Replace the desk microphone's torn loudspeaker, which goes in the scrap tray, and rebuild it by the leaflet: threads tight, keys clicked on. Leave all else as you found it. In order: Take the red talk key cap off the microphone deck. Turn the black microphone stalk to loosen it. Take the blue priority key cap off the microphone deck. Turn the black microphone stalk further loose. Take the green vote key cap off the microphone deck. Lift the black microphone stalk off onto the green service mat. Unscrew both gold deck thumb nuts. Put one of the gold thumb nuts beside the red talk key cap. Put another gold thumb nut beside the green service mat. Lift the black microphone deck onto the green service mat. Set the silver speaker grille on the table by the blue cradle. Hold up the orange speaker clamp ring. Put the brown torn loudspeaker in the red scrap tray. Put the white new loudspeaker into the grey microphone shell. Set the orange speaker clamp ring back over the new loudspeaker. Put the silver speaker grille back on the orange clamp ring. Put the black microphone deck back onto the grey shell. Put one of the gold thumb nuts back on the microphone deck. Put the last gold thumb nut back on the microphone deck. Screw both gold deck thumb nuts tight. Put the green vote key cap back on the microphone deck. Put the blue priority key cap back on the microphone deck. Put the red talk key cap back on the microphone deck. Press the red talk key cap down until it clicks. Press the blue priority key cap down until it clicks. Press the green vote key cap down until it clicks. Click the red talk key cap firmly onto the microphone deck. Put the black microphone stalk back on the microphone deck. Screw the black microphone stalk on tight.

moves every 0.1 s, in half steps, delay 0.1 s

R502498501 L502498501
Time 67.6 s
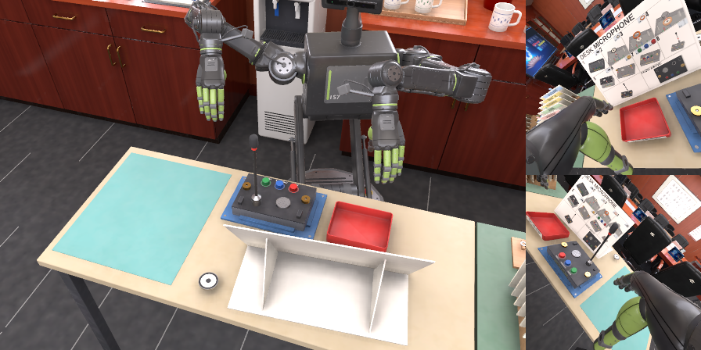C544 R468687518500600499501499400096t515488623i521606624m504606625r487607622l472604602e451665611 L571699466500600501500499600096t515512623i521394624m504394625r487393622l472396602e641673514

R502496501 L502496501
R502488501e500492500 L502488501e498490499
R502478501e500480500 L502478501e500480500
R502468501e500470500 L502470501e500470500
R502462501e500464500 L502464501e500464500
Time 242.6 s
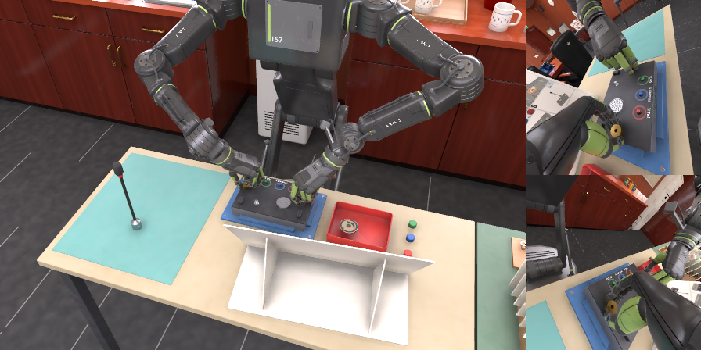C544 R486732482500600501599500512016t513530624i524560625m506563625r490543556l478542551e423667536 L528732468500600501595500530016t516469625i524438626m506438625r490457556l478458551e618647484

R498498504500540500500e478490518 L499500502501540498500e476478486
R498500504500538500500 L500500500500540500500
R500500504500538500500 L501500503500540500500t500488496i498509497m500505497e508542506
R501498503499540502500 L501500503500540500500e507554508
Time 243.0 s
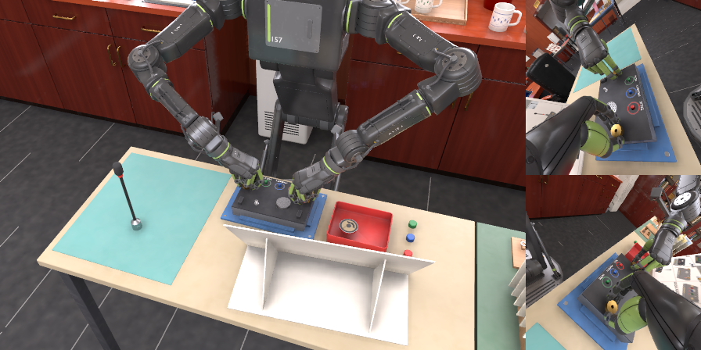C544 R486732482500600501598500482016t514530624i524560625m506563625r490543556l478542551e418666541 L528732468500600501600500500016t517470625i525438626m506439625r490457556l478458551e614642481

R498500504499540502500 L501500503500540500500e501552507
R498500504500538500500 L502498501500540500500e494544504
R500500504500550500500e492518523 L502498501500550500500
R501500503499564502500e498554537 L501498503500564500500e461534488
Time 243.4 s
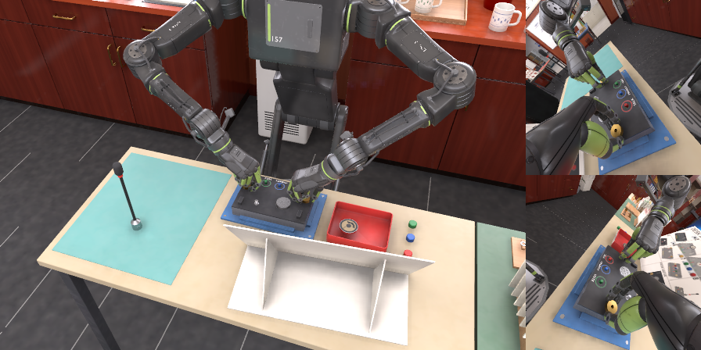C544 R486732482500600500589500454016t514530624i524560625m506563625r490543556l478542551e414664544 L528732468500600501596500471016t516469624i524438626m506438624r490457556l478458551e614652482

R501498503500572500500e513580544 L501498503498572499500
R502498501500582500500t504509498e533604547 L501500503498582499500
R500498500499596502500e554608536 L501498503500596500500
R500498500499608502500 L501498503501608498500
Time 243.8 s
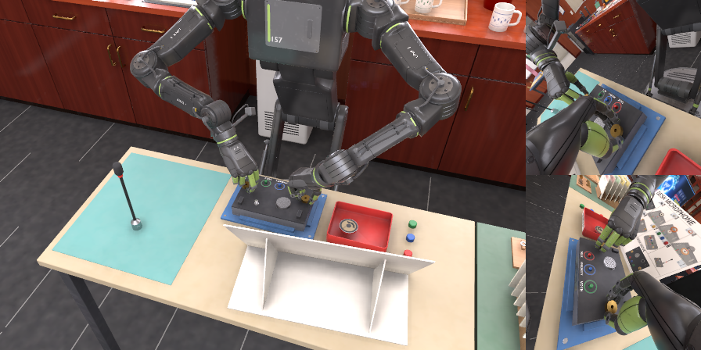C544 R486733482500600501553501415016t514530624i524560625m506563625r490543556l478542551e417680553 L528732468500600500567500426016t516469624i524438625m506438624r490457556l478458551e604657479

R500498500499616502500 L499498502499614497500
R500498500499618502500 L501498503498616499500e396490486
R500498500499620502500 L501498503500616500500e405478490
R500498500501608503500t500506499i499497499m500498500 L501498503501606498500t500493499i499505499m500503499
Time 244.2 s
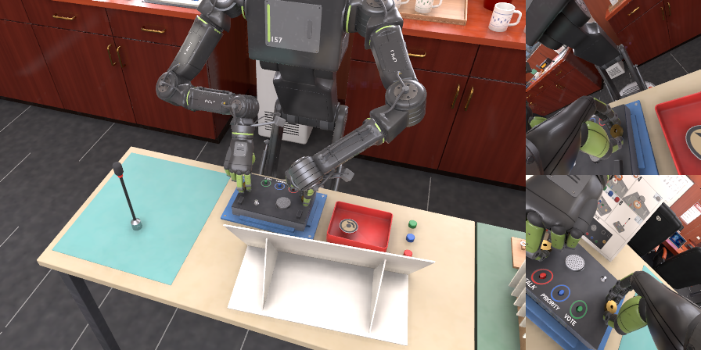C544 R486733482500600501473501404017t516530624i524560625m506562625r490543556l478542551e434697553 L528732468500600500489500401016t515470624i524438625m506438624r490457556l478458551e583658475

R500498500501584503500t500501500i500501500m500501500 L501498503500582500500t500499500i500501500m500501500
R501498503501556503500t500499500i500503500m500503500 L499498502500554500500t500502500i500498500m500498500
R501498503502526501500t501497500i500505500m500504500 L499498502498524499500t500503500i500496500m500496500
Rt501495500i500509500m500506500r500499502l500499501 L499498502498506499500t500505500i500492500m500493500r500501502l500501501
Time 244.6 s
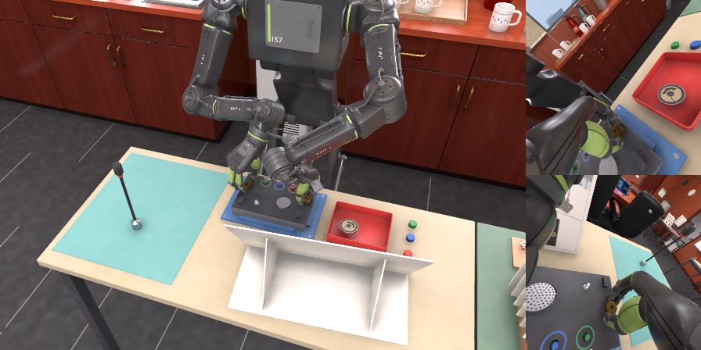C544 R486733482500600500421500439019t515528625i524561625m506564625r490543556l478542551e452703547 L528732468500600501432501427019t515471625i524437626m506437625r490457556l478458551e572655475

Rt500494500r500498504l500498504 Lt500505500m500493501r500502504l500502504
R501498503499480502500t499498500r500499503l501497504e477490502 L501498503500480500500t500503500i499496500m500496501r500501503l501503504e503498499
R501498503499438502500r500499506l501498505 L501498503500438500500r500501506l501502505
R499498502500404500500m501500500l500500503 L502498501500404500500l501500503
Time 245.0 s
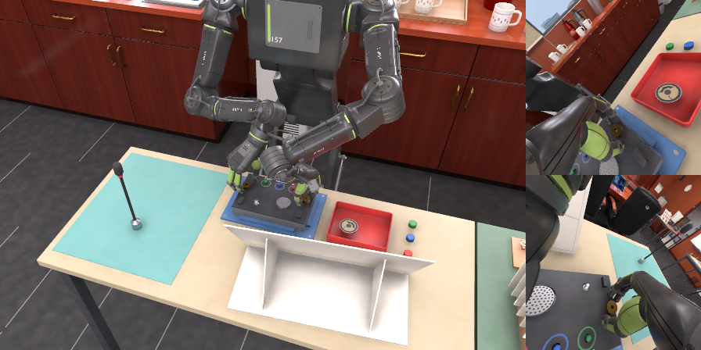C544 R486733482499600501422500437032t516523625i524570625m506570625r490541559l478540554e451703547 L528732468500600501434501425031t515476625i524430626m506430625r490459559l478460554e572655475

R500498504500388500500l500500503e391458535 L501500503500388500500i500501500r500500504l500500503e570512502
R502496505500382500500r500500502l500500503 L502498501499382502500r500500502l500500503
R500496504501380498500r500500502 L502496501499382502500r500500502l500500502e599502511
R500494504501386498500 L502496501499388502500
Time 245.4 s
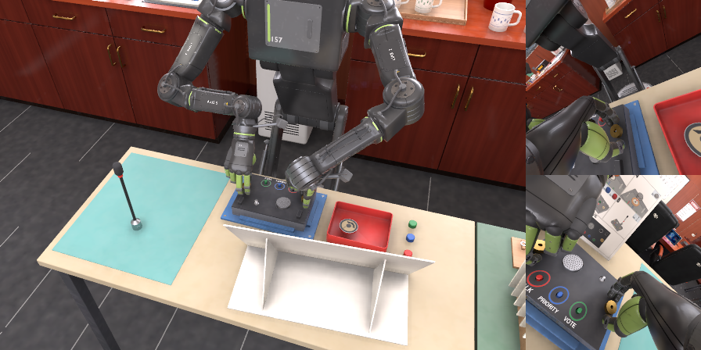C544 R486733482498600501490501400031t515524625i524570625m507570625r490541564l478539558e430694554 L528732468501600500508500400031t515477625i524430626m506430625r490459564l478461558e587657475

R500494504499396497500r500500502e442426492 L502496501499396502500r500500501l501500501
R501496503499402497500e453410469 L502498501501402503500r500501501
R497496501499412497500e470406455 L501498503501412503500e569484522
R495496497499420497500 L501498503499420502500
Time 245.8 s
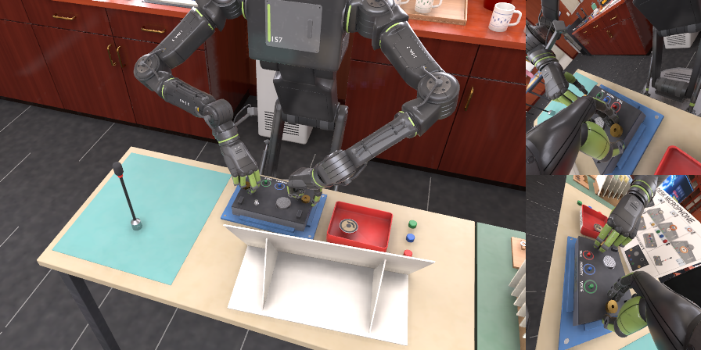C544 R486733482498600501565502424031t515524625i524570625m507570625r490541566l478539559e416678552 L528732468501600501577500436031t515477625i524431626m506430625r490459565l479461559e607656480

R496496498499426497500 L501496503497424501500e539464512
R500496500501434498500 L501496503497434501500
R500494500501444498500 L500496504499444502500
R499496502500448500500 L500498504502450501500e511488505
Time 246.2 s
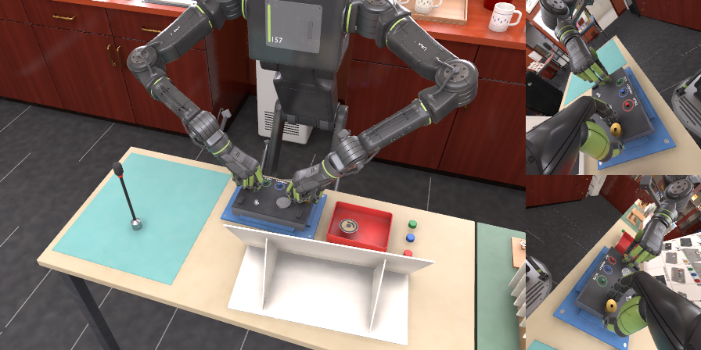C544 R485732481499600500595501470031t515524625i524570625m507570625r490541566l478539559e417670544 L529732467501600500599499488031t515477625i524431626m506430625r490460566l479461560e616649483

R499498502500450500500 L500498504500452500500e517510510
R500498500498450499500 L501498503500450500500e524540520
R501500503500440500500 L501500503500440500500e526570530
R499496502499430502500 L502496501498428499500e520582534
